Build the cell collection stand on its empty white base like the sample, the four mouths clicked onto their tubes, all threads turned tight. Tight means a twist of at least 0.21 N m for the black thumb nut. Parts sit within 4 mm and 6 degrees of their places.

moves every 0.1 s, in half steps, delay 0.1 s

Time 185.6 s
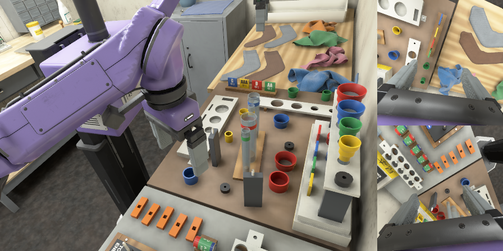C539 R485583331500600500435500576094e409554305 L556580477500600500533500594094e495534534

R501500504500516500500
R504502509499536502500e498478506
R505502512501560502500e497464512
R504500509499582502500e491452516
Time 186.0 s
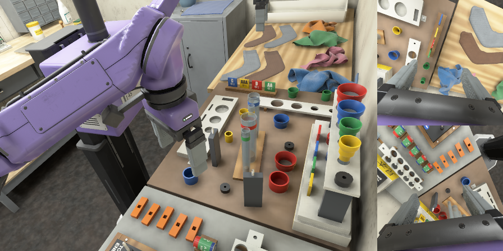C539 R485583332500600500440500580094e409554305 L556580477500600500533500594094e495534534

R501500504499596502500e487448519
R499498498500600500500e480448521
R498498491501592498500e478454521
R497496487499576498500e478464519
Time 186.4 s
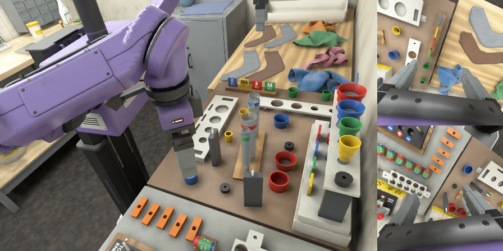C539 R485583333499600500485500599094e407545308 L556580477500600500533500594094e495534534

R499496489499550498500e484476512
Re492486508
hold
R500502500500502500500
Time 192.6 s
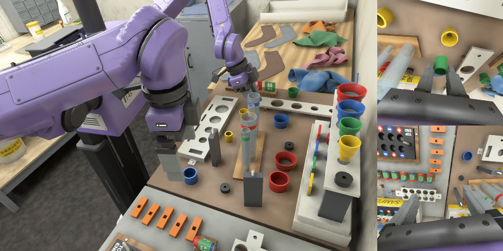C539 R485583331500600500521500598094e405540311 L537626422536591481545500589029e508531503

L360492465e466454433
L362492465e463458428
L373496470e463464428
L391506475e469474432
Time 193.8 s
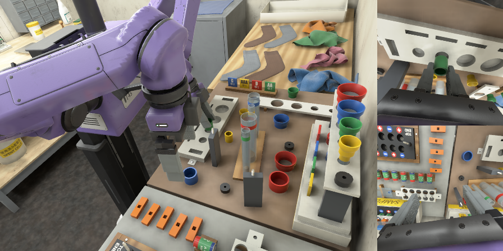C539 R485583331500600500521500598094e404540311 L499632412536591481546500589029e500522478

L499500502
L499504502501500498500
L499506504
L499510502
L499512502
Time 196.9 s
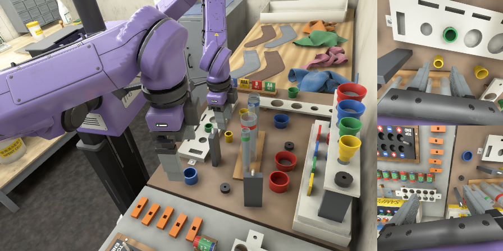C539 R485583331500600500521500598094e404540311 L511627403504600499545500589044e511535480

L503528497501500502500
hold
hold
hold
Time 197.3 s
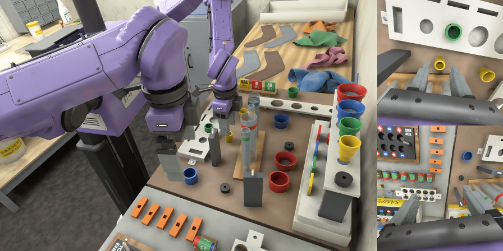C539 R485583331500600500521500598094e404540311 L513631402500600501545499589044e513539477

L499500502
hold
L500512500
L500532500
L500546500498502501500e513528491
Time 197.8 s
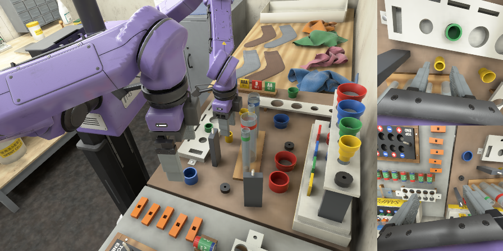C539 R485583331500600500521500598094e404540311 L513632402500600500545499589044e513539477

L500548500e513530491
L500536500e510524494
L500520500500500500500e505512495
L500508500
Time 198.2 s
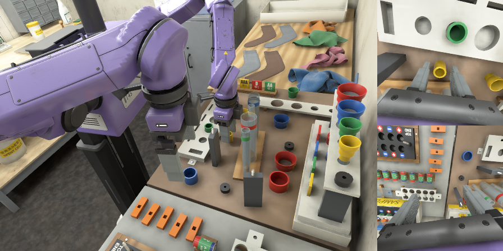C539 R485583331500600500521500598094e404540311 L513640402500600500546501589044e514543475

hold
L500500500500500500476
hold
hold
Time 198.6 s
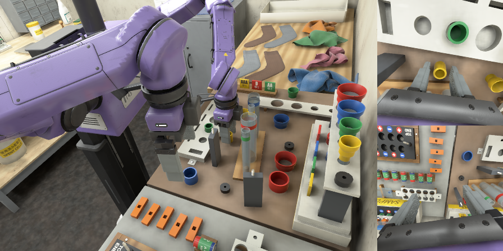C539 R485583331500600500521500598094e404540311 L513640402500600500546500589027e515543475

hold
hold
L500500500500500500494
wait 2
L494472500
L484446500
L451428499
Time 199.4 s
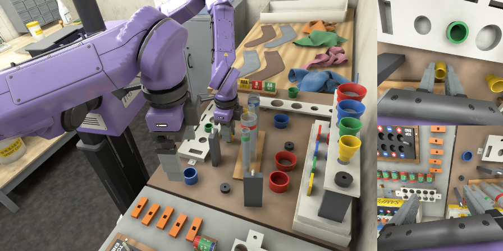C539 R485583331500600500521500598094e404540311 L513640402500600500546500589025e515543475

L418434499e470450502
L397448499500500500500e469454494
L397468499e471464486
L419496499e480480480
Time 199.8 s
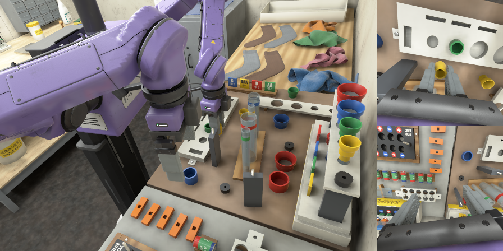C539 R485583331500600500521500598094e405540311 L502629402500600499546500589025e510535476

L446520500
L475536500
L490538499
L498528501
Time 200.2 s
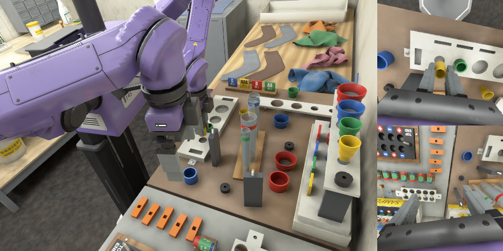C539 R485583331500600500521500598094e404540311 L491630402500600500546500589025e508533472

hold
hold
L500500500
hold
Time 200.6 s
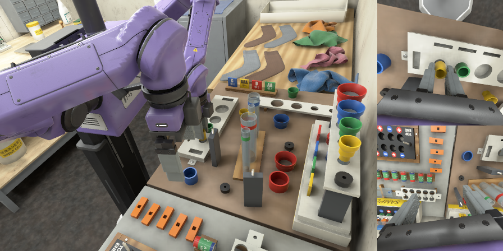C539 R485583331500600500521500598094e404540311 L491633402500600500546500589025e508534471

hold
L500502500
L499504498
L499508498
L501510498
L500512500
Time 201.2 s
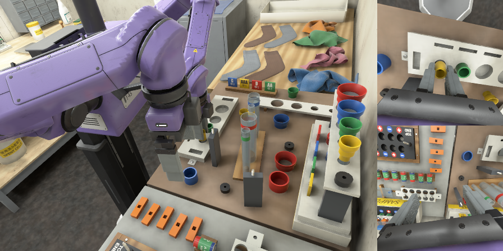C539 R485583331500600500521500598094e404540311 L491634401500600500546500589025e508534470

L502514501
L500514500
L500514500
L500514500
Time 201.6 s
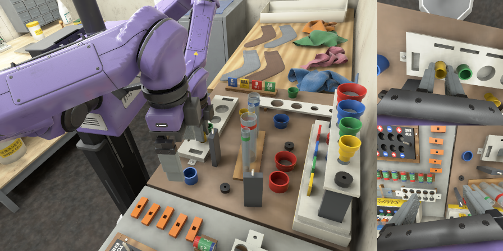C539 R485583331500600500521500598094e404540311 L491636401500600500546500589025e508535470

L500514500
L500512500
Le504506499
hold
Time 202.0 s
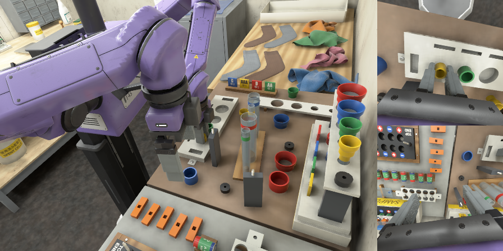C539 R485583331500600500521500598094e404540311 L491638401500600500546500589025e508536468

hold
hold
L499502502500500500510
hold
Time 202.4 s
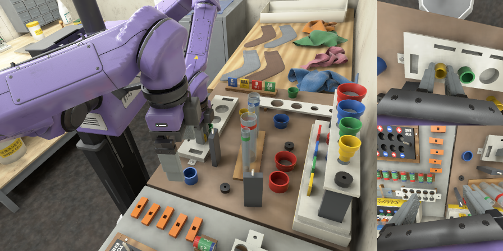C539 R485583331500600500521500598094e404540311 L491639401500600499546500589025e509536468

L500500500
hold
L500494500
L501468502
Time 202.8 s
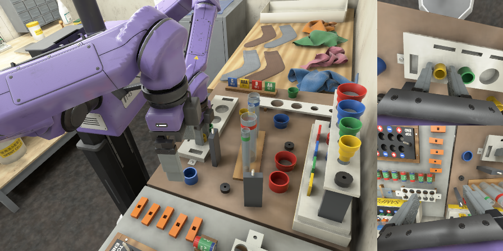C539 R485583331500600500521500598094e404540311 L491639401500600500546500589035e509536468

L504442507e494474531
L516430525e498470555
L532438552e502474577
L552456582e509484604
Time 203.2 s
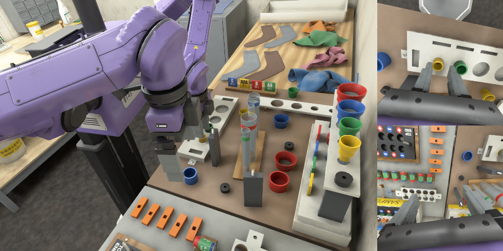C539 R485583331500600500521500598094e404540311 L492630403500600499546501589035e508533473

L569470607500502500489e512494625
L579480623e508504639
L582484628e500512645
L581486629e490520644
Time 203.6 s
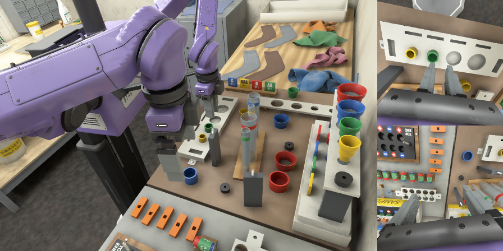C539 R485583331500600500521500598094e404540311 L503625420500600499546501589024e510531492

L581486629502502501500e481528642
L581486629e472534637
L581488629e465542629
L583486630e459548622
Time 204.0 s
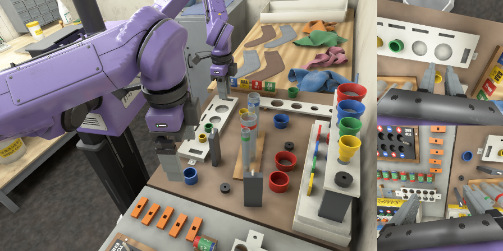C539 R485583331500600500521500598094e404540311 L517622440500600498547501588024e507535516

L583486630e453552612
L581486629504502499500e452556601
L578490625e454558585
L569502607
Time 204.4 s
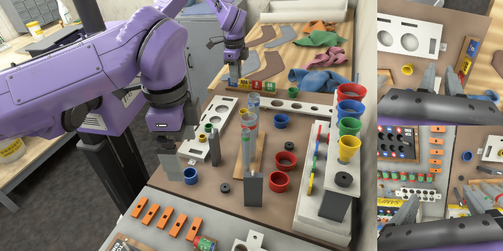C539 R485583331500600500521500598094e404540311 L530620461500600499548501588024e500543535

L556516585
L537532555502500501500
L519540530
L507534512
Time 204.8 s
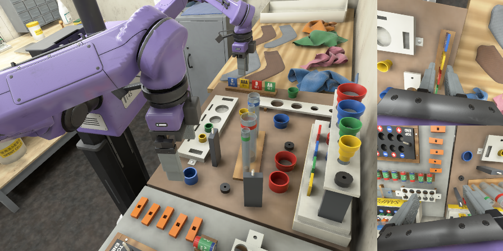C539 R485583331500600500521500598094e404540311 L538623474500600499548501588024e495551544

hold
hold
hold
hold
L502524501
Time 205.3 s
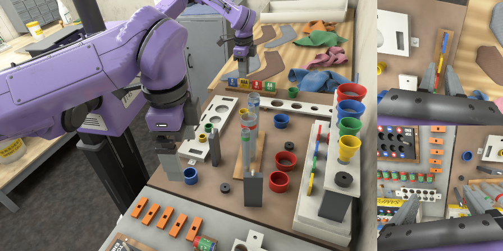C539 R485583331500600500521500598094e404540311 L539626475500600500548500588024e495553545

L502546501501500498500
L502558501
L502550501
L500534500
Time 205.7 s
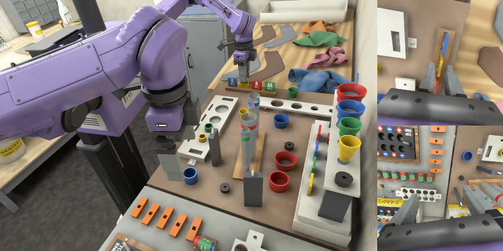C539 R485583331500600500521500598094e404540311 L539632475500600500548500588024e497554544

hold
hold
L500500500500500500476
hold
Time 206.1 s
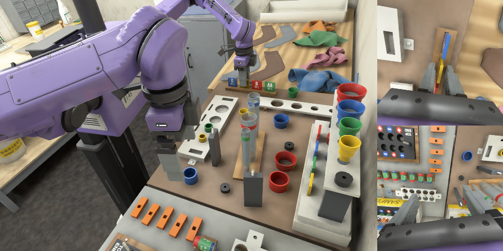C539 R485583331500600500521500598094e404540311 L539636475500600500548500588024e498554543

hold
hold
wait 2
L498478499
L497456497500502500500e492498506
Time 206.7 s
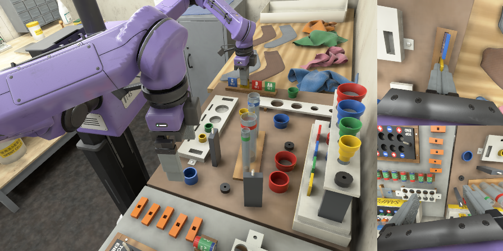C539 R485583331500600500521500598094e404540311 L539636475500600500548500588005e498554543

L490440489500508500500
L480442476500516500500
L462456455500528500500
L446474438500540500500
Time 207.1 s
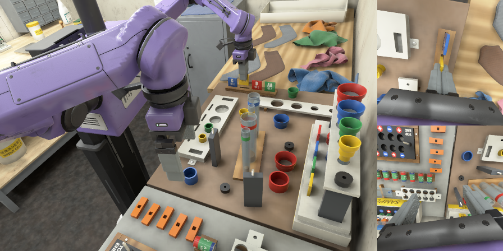C539 R485583331500600500521500598094e404540311 L538628474501600500551500586005e496553544

L435486425500548500500
L432494420500552500500
L431496419499552502500e533470447
L431496419499552502500e534474443
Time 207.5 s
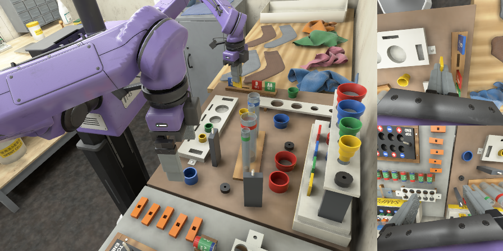C539 R485583331500600500521500598094e404540311 L529625463501600500570499571005e499547538

L431496419499552502500e535476439
L431496419500552500500e535476433
L431496417498554499500
L431496417498554501500
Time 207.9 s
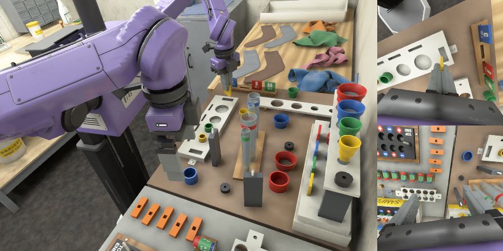C539 R485583331500600500521500598094e405540311 L517624450501600501588499548005e505543528

L431496417498552501500
L429496419499552502500e528482412
L429494417500552500500e526488410
L431494417498552499500
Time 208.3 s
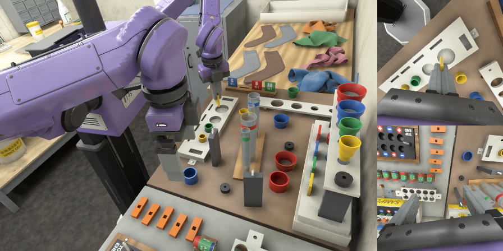C539 R485583331500600500521500598094e405540311 L506623437501600500598499520005e510539515

L431496417498552501500
L431496417498552501500
L431496417499554502500e512502402
L433496418498552499500e507506403
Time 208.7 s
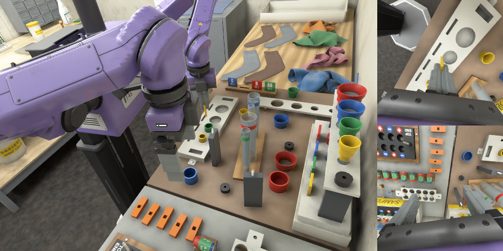C539 R485583331500600500521500598094e404540311 L495623423501600500600499490005e513537499

L436500423498550499500e504512408
L443506433498544499500e501514418
L458520449499532502500
L473534468499520502500
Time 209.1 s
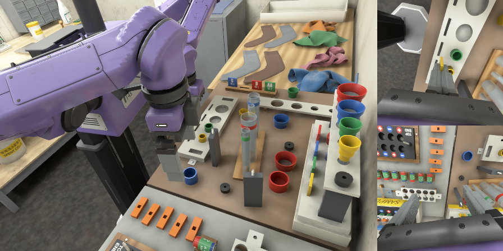C539 R485583331500600500521500598094e404540311 L484623411501600500593499463005e514538484

L486542484
L495540495498504499500
L498528499
L500514500
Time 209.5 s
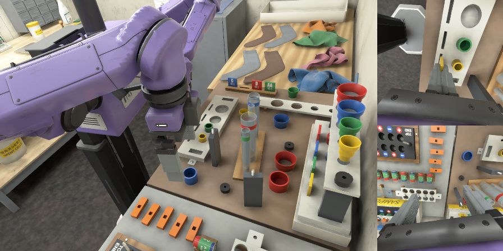C539 R485583331500600500521500598094e404540311 L481628407500600500589500455005e514542477

hold
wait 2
L500502500
L500504500
L500508500
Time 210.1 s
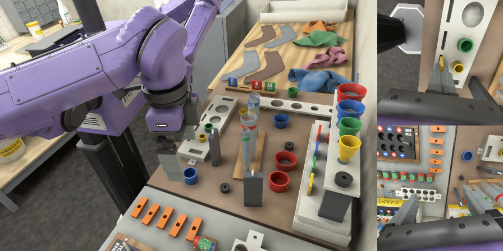C539 R485583331500600500521500598094e404540311 L481630406501600499589499454005e515542476

L500510500
L500512500
L499514502
L499514502e505514497
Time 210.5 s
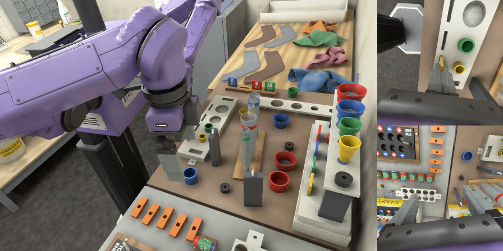C539 R485583331500600500521500598094e404540311 L481632406501600499589499454005e515543476

L500516500
L500500500
L502490499
hold
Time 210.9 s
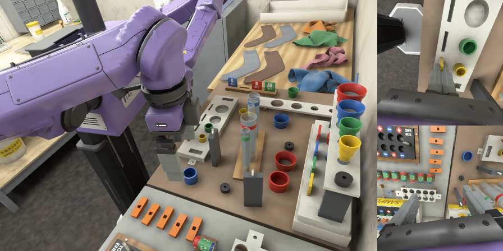C539 R485583331500600500521500598094e404540311 L481634406501600500589499454005e515545475

L500494500500500500500
hold
hold
L500504500
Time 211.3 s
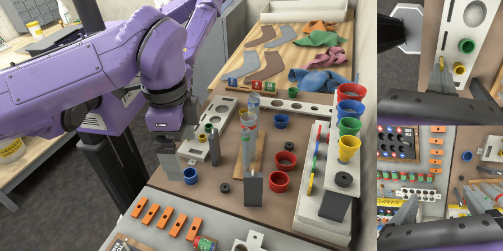C539 R485583331500600500521500598094e404540311 L481632406500600500589499454005e515544476

L500506500
hold
hold
hold
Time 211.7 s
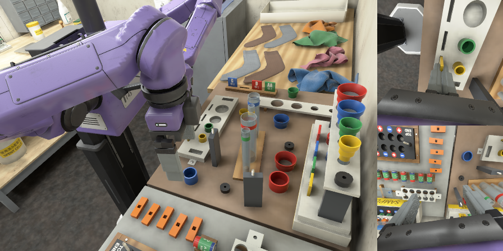C539 R485583331500600500521500598094e404540311 L481632406500600499589499454005e515544475

L500496500
L500488500
L500486500
hold
hold
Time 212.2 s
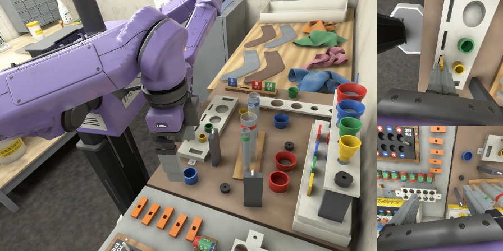C539 R485583331500600500521500598094e404540311 L481631406500600500589500454005e515543476

hold
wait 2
L499502502
L499506502
L499510502
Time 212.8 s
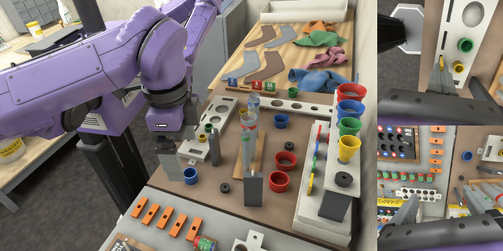C539 R485583331500600500521500598094e404540311 L481631406500600500589500454005e515543476

L500512500
L500512500
L500512500
L500514500
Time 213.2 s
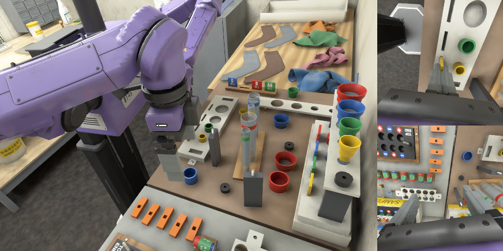C539 R485583331500600500521500598094e404540311 L481632407500600500589500454005e515543475

L500514500
L500514500
L500512500
hold
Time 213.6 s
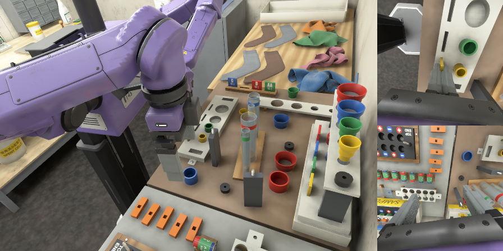C539 R485583331500600500521500598094e404540311 L481635406500600500589500454005e515544475

hold
hold
hold
L500500500500500500511
hold
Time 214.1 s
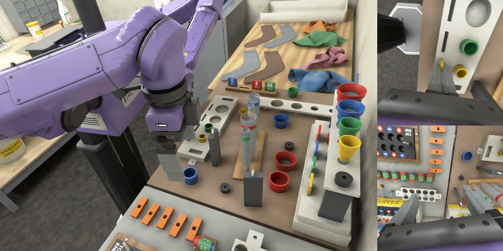C539 R485583331500600500521500598094e404540311 L481635406500600500589500454005e515545474

hold
hold
L499484502
L500456500
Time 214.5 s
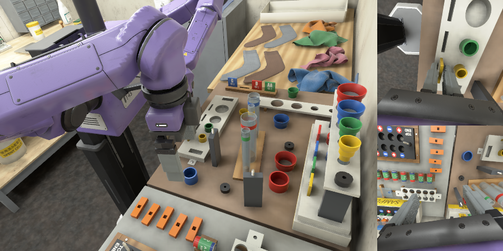C539 R485583331500600500521500598094e404540311 L481635406500600500589500454016e515545474

L506428493
L514408479500498500500e485462517
L529404460500496500500e484470504
L544408437502492501500e485478486
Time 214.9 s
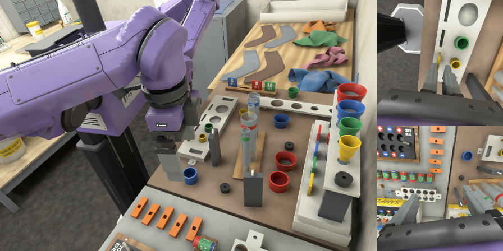C539 R485583331500600500521500598094e404540311 L482624405500600499589499455016e513540477

L558414422502492501518
L563420411501490502500
L563424413500492500500
L559430420500492500500
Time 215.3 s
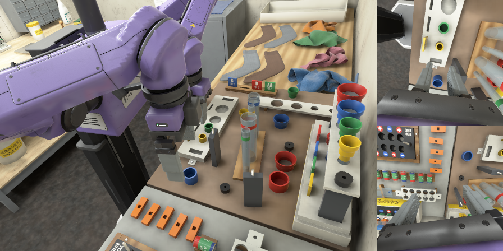C539 R485583331500600500521500598094e404540311 L491610392499600501591501459034e511537473

L549448432498494499500e483502454
L539474448498494499500e492512461
L526504464
L516526479
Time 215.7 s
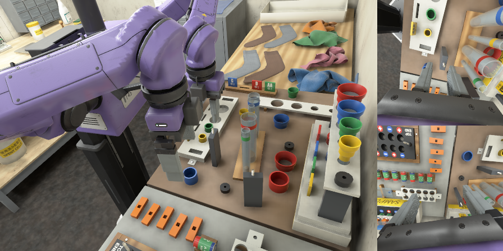C539 R485583331500600500521500598094e404540311 L499602382499600500593501462034e508537465

L506530491
L502522499
hold
hold
